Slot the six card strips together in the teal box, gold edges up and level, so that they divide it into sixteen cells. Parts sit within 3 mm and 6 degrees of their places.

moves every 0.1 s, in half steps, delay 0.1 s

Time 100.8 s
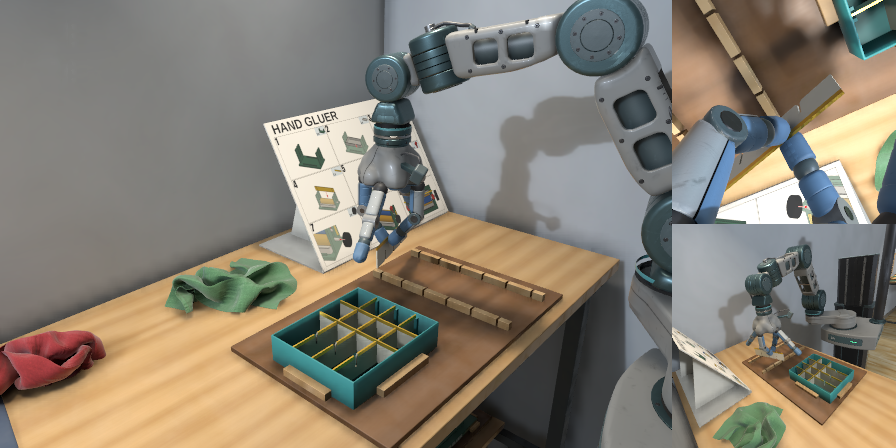C522 R522594466499600498407500538000t500493656i624500638m500508657r376500638e584511434

R466500399499428502500
R466500399500428503500
R466500399502428501500
R468500397500428500500
R466500399500432500500
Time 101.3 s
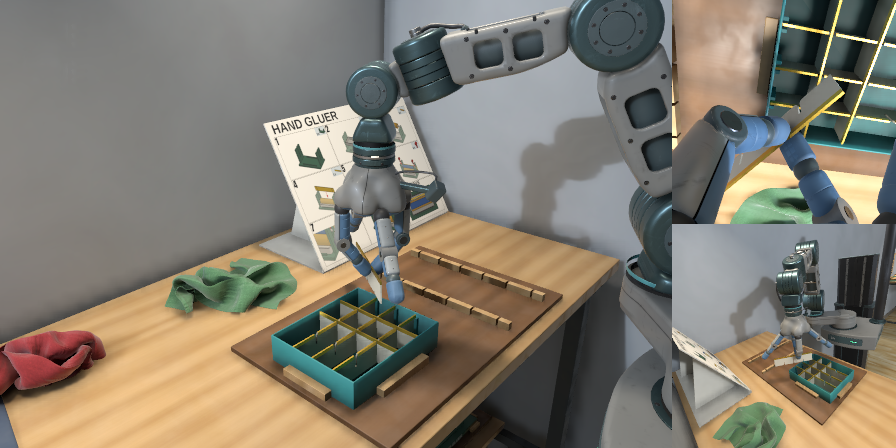C522 R513594439499600499404498473000t500493656i624500638m500508657r376500638e582509424

R468500400499438502500e481506473
R468502403499446502500
R472506411499456502500
R477512435499472502500
R486514459499486502500
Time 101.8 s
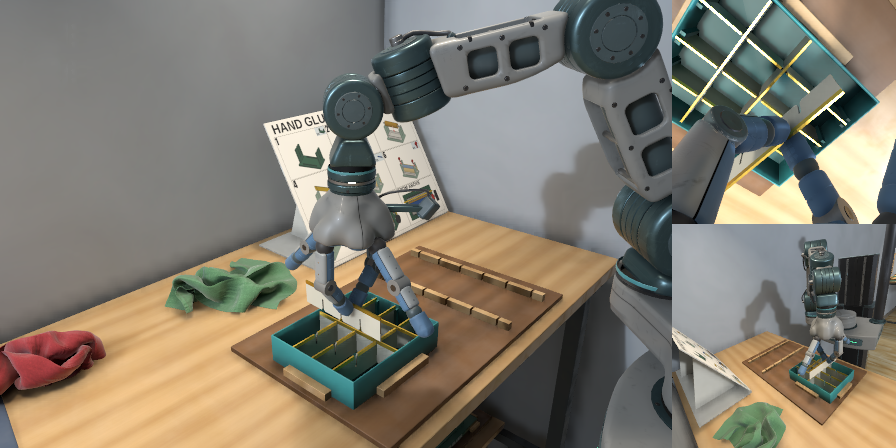C522 R505595414499600498429498430000t500493656i624500638m500508657r376500638e576509417

R495510481
hold
hold
hold
hold
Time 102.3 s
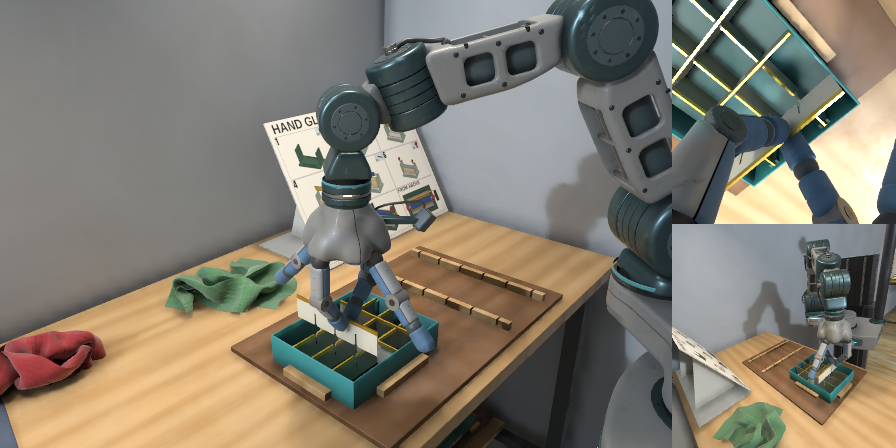C522 R504596410498600497431497427000t500493656i624500638m500508657r376500638e573510415

hold
R499506502499498502500
R498514503498498503500
R498518503
R499520502
R500522500
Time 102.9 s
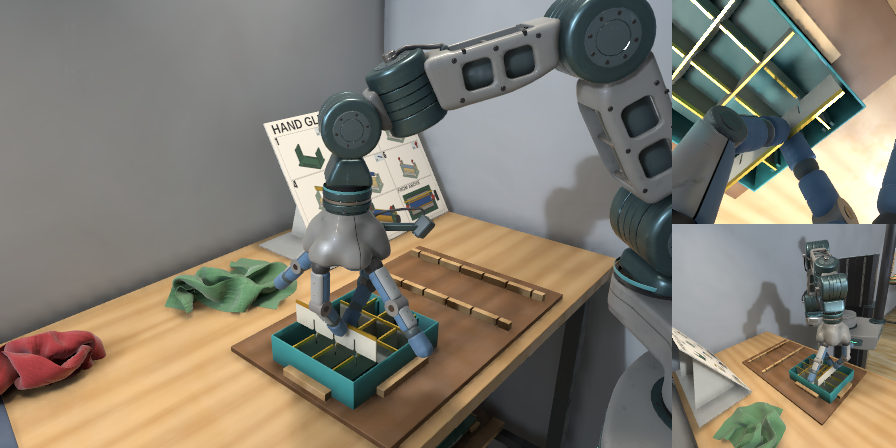C522 R503599410497600496432495427000t500493656i624500638m500508657r376500638e573510415

R501524498
R501526498
R500530500
R499530502
R499528502t500501500m500496497
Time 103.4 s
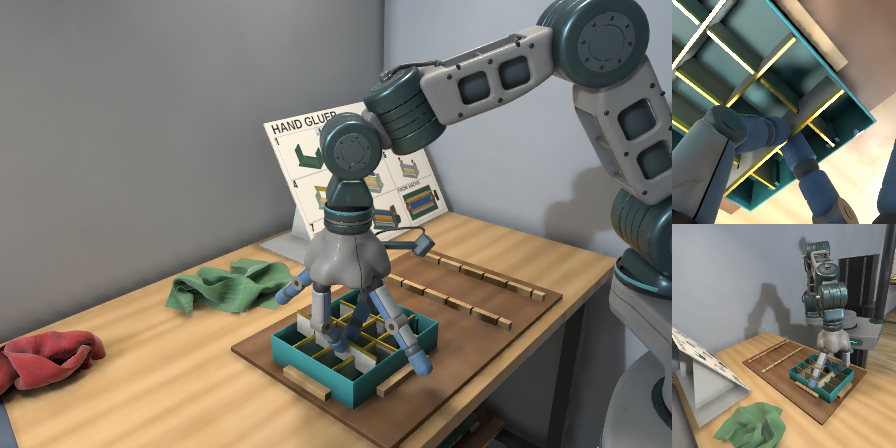C522 R503606410497600496432495427000t500493655i624500638m500508657r376500638e572511415

R499524502t500501501m500493495
R499520502m500491494
Rt500503500m500488493
Rt500506498m500486492
Rt500509495m500488493
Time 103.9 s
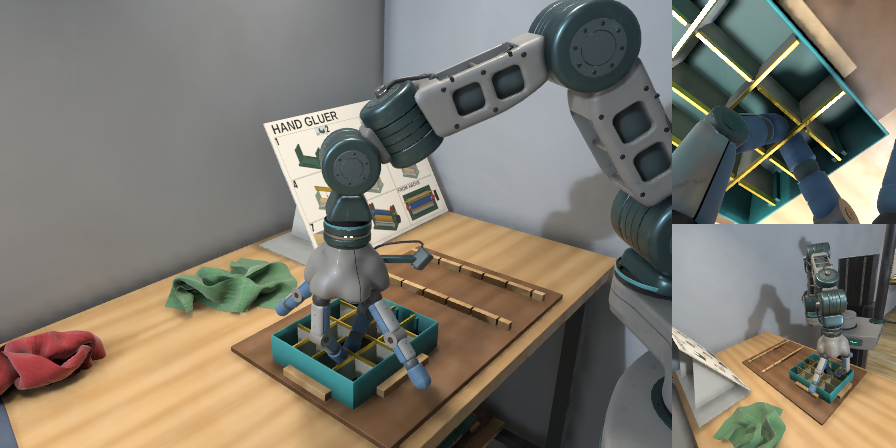C522 R503610410497600496432495427000t500491658i624500638m500507655r376500638e570513415

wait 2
Rt500492501m500508502
Rt500488501m500507500
Rt500489500
Rt500495501m500506501
Rt500503500m500502502
Rt500505500m500500502
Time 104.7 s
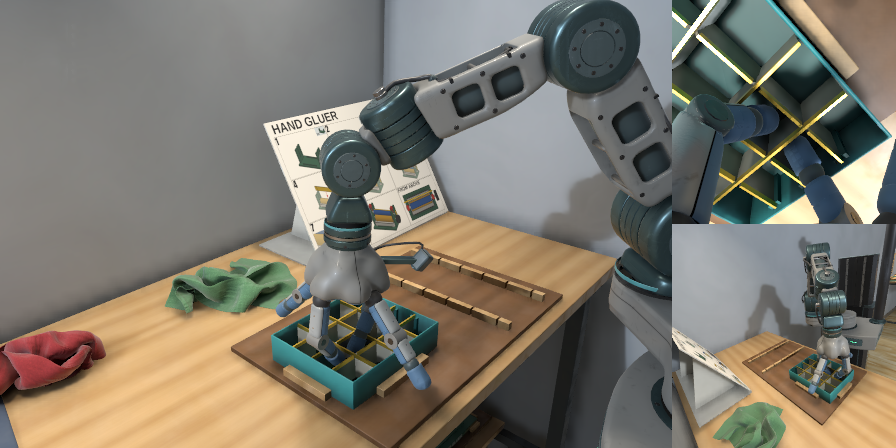C522 R503610410497600496432495427014t500481658i624500638m500514655r376500638e570513415

Rm500498501
hold
hold
hold
R500480500501500498500
R500456500
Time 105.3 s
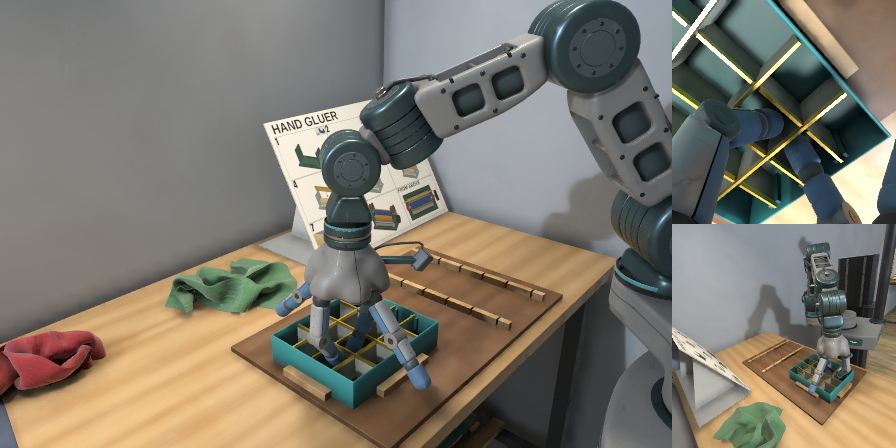C522 R503610410497600496432495427009t500486658i624500638m500514657r376500638e570513415

R498428499504500498500
R500410500
R501400498502500497500
R500404500502500497500
R498426499502500497500
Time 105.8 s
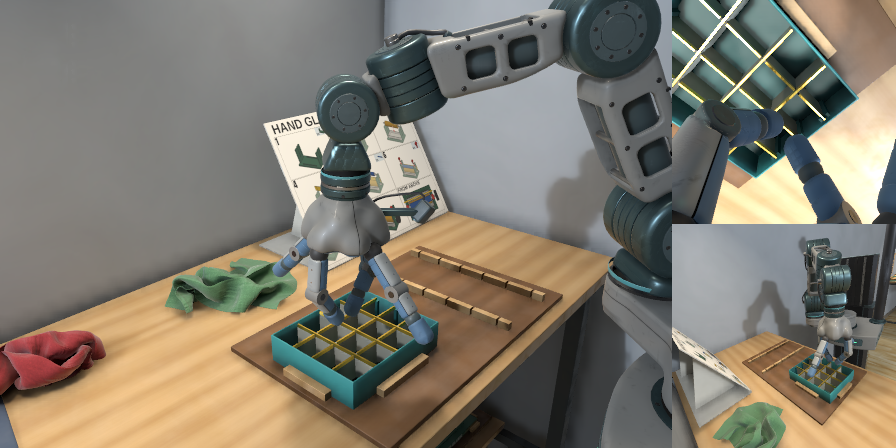C522 R503591410498600498432498427009t500486658i624500638m500514657r376500638e574508415

R498450499502500497500
R500474500
hold
hold
hold
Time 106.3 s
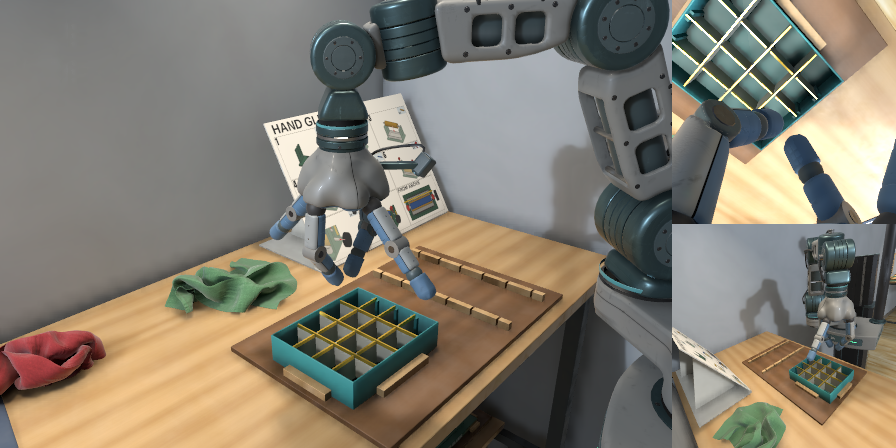C522 R503579410500600500432500427009t500486658i624500638m500514657r376500638e575507414

hold
hold
hold
hold
hold
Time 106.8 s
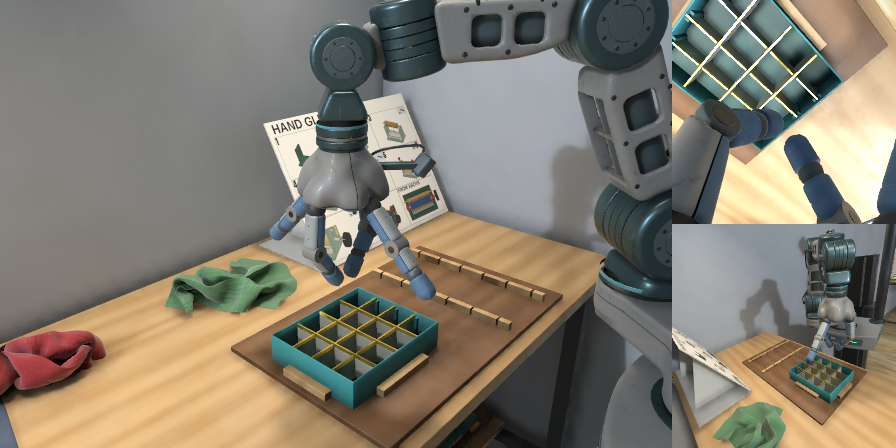C522 R503579410500600500432500427009t500486658i624500638m500514657r376500638e575507414

hold
hold
hold
hold
hold
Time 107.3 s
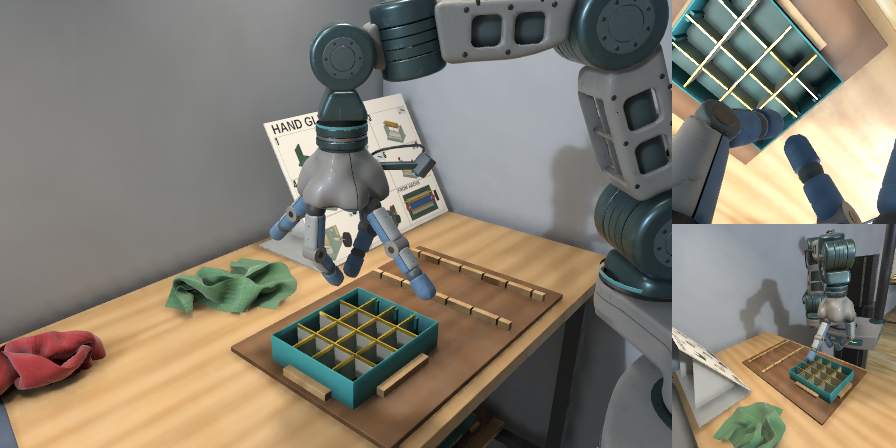C522 R503579410500600500432500427009t500486658i624500638m500514657r376500638e575507414

done
